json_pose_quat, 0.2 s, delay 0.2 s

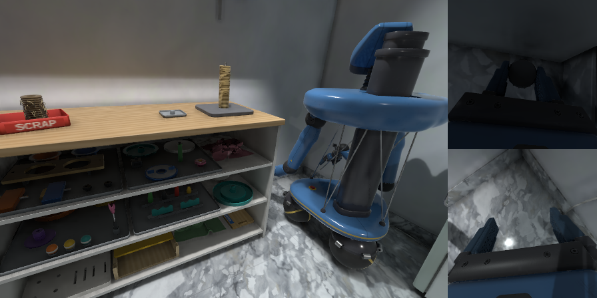R 421 -67 308, 61 8 -79, 14 -99 0, 94. L 286 613 71, -34 56 -76, 85 52 0, 47. Base. Camera -1140 669 996, 93 5 -37, 7 -100 4
{"right": {"position": [0.421, -0.067, 0.308], "rotation": [0.022, -0.943, -0.065, -0.325], "gripper": 0.094}, "left": {"position": [0.286, 0.613, 0.071], "rotation": [0.303, -0.458, -0.818, -0.172], "gripper": 0.047}, "base": [0.000, 0.000, 0.000]}

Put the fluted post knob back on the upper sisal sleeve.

{"right": {"position": [0.421, -0.068, 0.308]}, "left": {"position": [0.307, 0.579, 0.139], "rotation": [0.305, -0.457, -0.817, -0.172], "gripper": 0.036}}
